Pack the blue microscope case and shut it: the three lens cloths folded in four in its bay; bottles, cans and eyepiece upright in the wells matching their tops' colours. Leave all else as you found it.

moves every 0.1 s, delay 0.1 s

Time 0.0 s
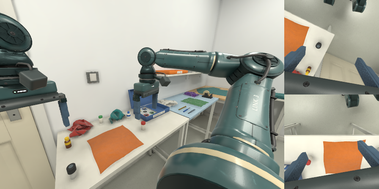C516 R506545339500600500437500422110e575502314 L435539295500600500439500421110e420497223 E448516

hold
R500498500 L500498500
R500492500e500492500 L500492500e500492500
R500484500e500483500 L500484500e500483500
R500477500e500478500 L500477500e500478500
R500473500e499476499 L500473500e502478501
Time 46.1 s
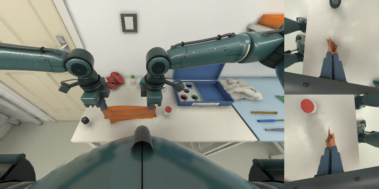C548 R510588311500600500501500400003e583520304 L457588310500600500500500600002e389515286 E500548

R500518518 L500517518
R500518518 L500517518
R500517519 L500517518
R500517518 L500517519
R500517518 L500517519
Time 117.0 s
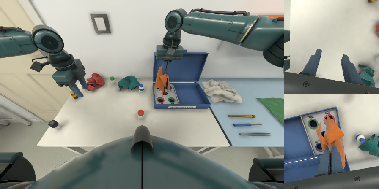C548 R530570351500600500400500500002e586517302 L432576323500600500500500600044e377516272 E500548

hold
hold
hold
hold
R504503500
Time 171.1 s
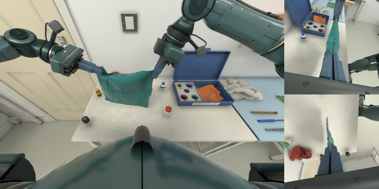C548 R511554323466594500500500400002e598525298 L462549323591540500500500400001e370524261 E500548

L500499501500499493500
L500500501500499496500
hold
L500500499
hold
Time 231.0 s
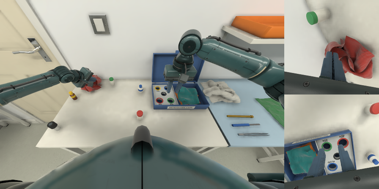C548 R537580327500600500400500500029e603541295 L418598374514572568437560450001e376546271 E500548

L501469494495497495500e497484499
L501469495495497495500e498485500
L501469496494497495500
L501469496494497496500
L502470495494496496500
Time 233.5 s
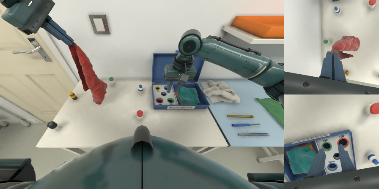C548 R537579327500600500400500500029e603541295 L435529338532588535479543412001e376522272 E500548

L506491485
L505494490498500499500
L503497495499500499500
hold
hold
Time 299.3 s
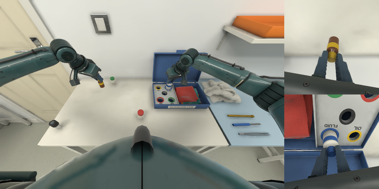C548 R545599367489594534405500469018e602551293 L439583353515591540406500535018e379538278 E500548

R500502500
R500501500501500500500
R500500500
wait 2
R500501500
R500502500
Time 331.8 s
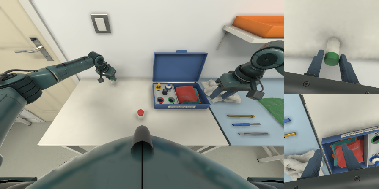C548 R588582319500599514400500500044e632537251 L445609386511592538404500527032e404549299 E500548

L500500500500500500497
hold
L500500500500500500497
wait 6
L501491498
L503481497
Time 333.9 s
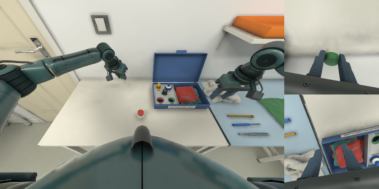C548 R588582319500599514400500500044e632537251 L473593367515592536408500539029e406541301 E500548

L536494478500505500500e513495507
L537494478500506500500
L537496478499506500500
L537497479499506500500
L538497481500505500500
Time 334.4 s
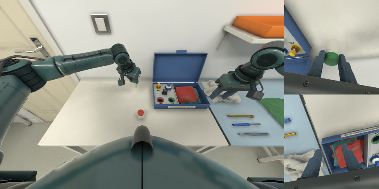C548 R588582319500599514400500500044e632537251 L493590355519592534412500548029e415540305 E500548

L539497482500505500500
L540498483500506499500
L540500485500506499500e528499507
L540502486500505500500e531499506
L541501487500505500500e533500505
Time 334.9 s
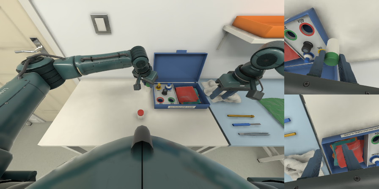C548 R588582319500599514400500500044e632537251 L512590348522592532417500556029e430540309 E500548

L541502487500506500500e535499504
L541502487500506500500
L541504489500505500500
L539508491500504499500
L533513494
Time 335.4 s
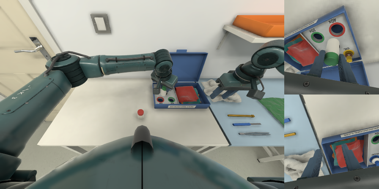C548 R588581319500599514400500500044e632537251 L536592341525592529423500564029e449541310 E500548

L526516497
L516516499
L506514500
L500509500
hold
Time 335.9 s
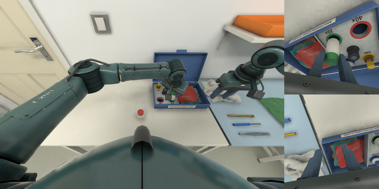C548 R588581319500599514400500500044e632537251 L544599340525592530424500565029e457545308 E500548

hold
hold
L500501501
L500503501
L500504501
L500504500
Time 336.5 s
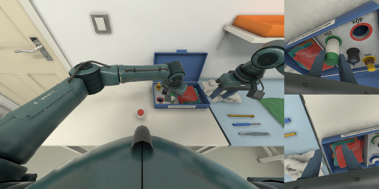C548 R588581319500599514400500500044e632537251 L544601340526592530424500565029e457545308 E500548

L500503500
L500502500
L500501500
hold
hold
L500501500
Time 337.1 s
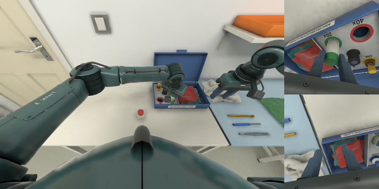C548 R588581319500599514400500500044e632537251 L544602340526592530424500565029e457546308 E500548

L500503500
L500504500
L500505500
L500506500
L500506500
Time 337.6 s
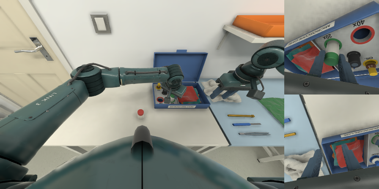C548 R588581319500599514400500500044e632537251 L544604340525592530424500565029e457547308 E500548

L500506500
L500506500
L500505500
L500504500
L500503500
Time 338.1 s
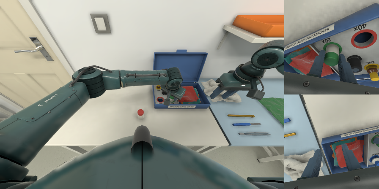C548 R588581319500599514400500500044e632537251 L544607340526592530424500565029e457549307 E500548

L500502500
L500501500
hold
hold
L500501500500500500512
L500500500e500497500
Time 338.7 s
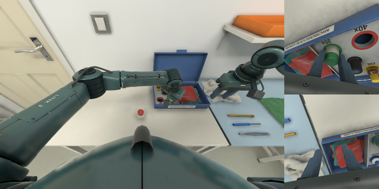C548 R588581319500599514400500500044e632537251 L544608340526592530424500565035e457549307 E500548

Le500497500
hold
hold
hold
L499496499
L497489497
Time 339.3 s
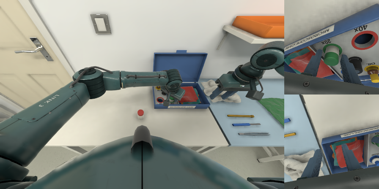C548 R588582319500599514400500500044e632537251 L544608340526592530424500565041e457549308 E500548

L494480494500500500503
L492473490
L493476492
L497487496
L499497499
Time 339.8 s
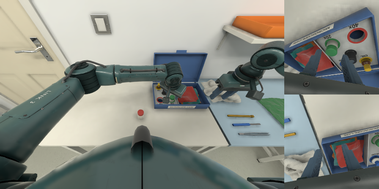C548 R588582319500599514400500500044e632537251 L541597337526592530424500565044e453544309 E500548

hold
hold
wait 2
L490494494500501501500e490493502
L480488488500502501504e477491503
L472488485500503501500e471491503
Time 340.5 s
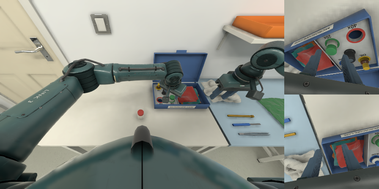C548 R588582319500599514400500500044e632537251 L538595335525592530424500565044e448542310 E500548

L468493484499504501507
L467496484499504501500
L467497484499504500503
L467497484499505501500
L467497484499505501503
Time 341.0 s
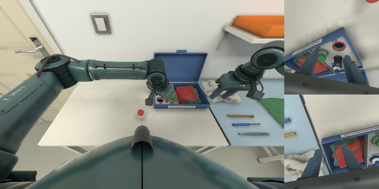C548 R588582319500599514400500500044e632537251 L521592326527593527429500571054e430541309 E500548

L467496484499504501500
L467497483499504501500
L468501483499504501500e468495490
L469505483499504501500e469498488
L473507484499504501500
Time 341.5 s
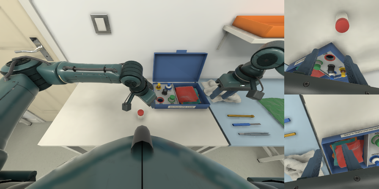C548 R588582319500599514400500500044e632536251 L503591317528593524435500576057e412540304 E500548

L476507486499503501503
L482506489499502501500
L488504493499501501500
L494503496
L498501499
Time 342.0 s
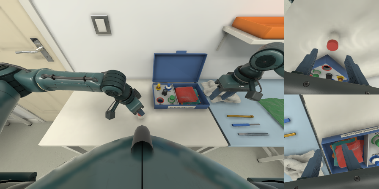C548 R588583319500599514400500500044e632537251 L493595311527594521439500579060e404542300 E500548

hold
hold
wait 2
L501503501
L502507502500500500497
L503511502
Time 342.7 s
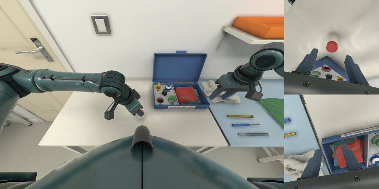C548 R588583319500599514400500500044e632537251 L494596312527594521438500579059e404543300 E500548

L504513502500500500497
L504514503
L504514503500500500497
L504514503
L505514503500500500497
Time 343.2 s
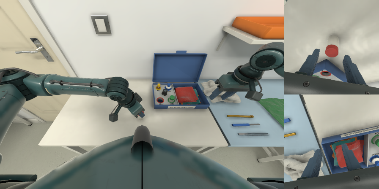C548 R588583319500599514400500500044e632537251 L496603313527594521439500579053e406547300 E500548

L504514503
L503511502
L502508502
L502506502
hold
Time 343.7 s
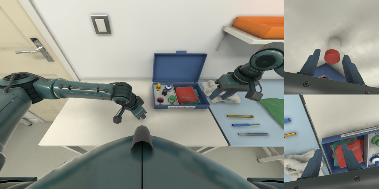C548 R588583319500599514400500500044e632537251 L497609314527594521439500579050e408550301 E500548

hold
hold
L500500500500500500497
hold
L500500500500500500497
L500500500500500500497
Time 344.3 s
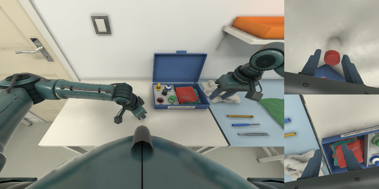C548 R588583319500599514400500500044e632537251 L497609315527594521439500579045e408550301 E500548

L500500500500500500497
L500500500500500500497
L500500500500500500497
L500500500500500500497
L500500500500500500497
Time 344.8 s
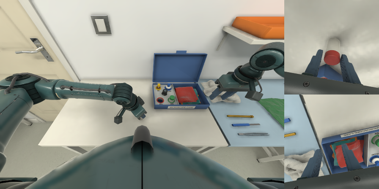C548 R588583319500599514400500500044e632537251 L497609315527594521439500579038e408550301 E500548

L500500500500500500497
L500500500500500500497
L500500500500500500497
L500500500500500500497
hold
hold
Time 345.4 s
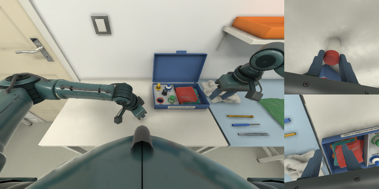C548 R588583319500599514400500500044e632537251 L497609315527594521439500579032e408550301 E500548

L500500500500500500497
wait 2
L501494501
L502486501
L503477502e503484505
L504473503
L507473505
L509476507
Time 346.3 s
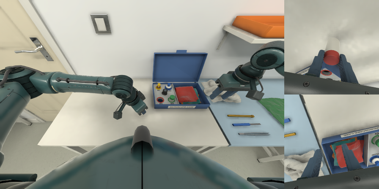C548 R588582319500599514400500500044e632537251 L500597316527594521439500579032e410543303 E500548

L513483511
L517489515
L520495518
L522498520
L523499521
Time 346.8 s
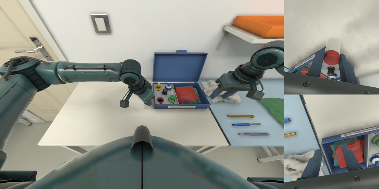C548 R588582319500599514400500501044e632537251 L508592323527594520439500579032e419540307 E500548

L524499520
L524500520
L523500520
L522501520
L521504518
